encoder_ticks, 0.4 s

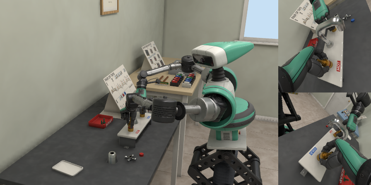R joints 113 45 -110 93 134 -63 -69, 488 -105 108, 0 0 -100, -23 97 0, 21, tips 15 29 124, 24 65 125, 6 66 125, -10 41 57, -22 41 52. L joints 120 56 -115 114 99 -42 -2, 488 108 109, 0 1 -100, -56 83 1, 21, tips 15 -30 123, 24 -66 125, 6 -66 125, -10 -41 57, -21 -41 52. Torso joints 216. Base. Camera -2 1510 812, 29 -90 -33, -95 -31 2
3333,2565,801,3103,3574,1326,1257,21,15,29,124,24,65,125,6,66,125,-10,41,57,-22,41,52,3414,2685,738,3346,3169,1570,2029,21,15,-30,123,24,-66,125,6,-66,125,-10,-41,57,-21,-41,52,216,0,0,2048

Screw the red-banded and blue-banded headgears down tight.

3492,2639,639,3306,3359,1612,1807,6,18,56,113,22,51,120,6,54,119,-10,43,56,-22,42,51,3232,2621,945,3152,3440,1330,1417,6,17,-54,114,22,-53,121,6,-54,120,-10,-43,56,-21,-41,52,214,0,0,2048
